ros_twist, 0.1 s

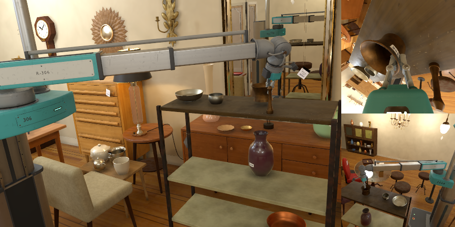R 799 651 69, -28 24 -93, 71 -60 -37, 6. Camera 1148 -630 385, -53 80 -29, 85 53 -9

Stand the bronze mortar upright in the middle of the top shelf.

twist: {linear: {x: -0.163, y: -0.037, z: 0.002}, angular: {x: 0.00, y: 0.00, z: 0.00}}
gripper: {position: 0.000}
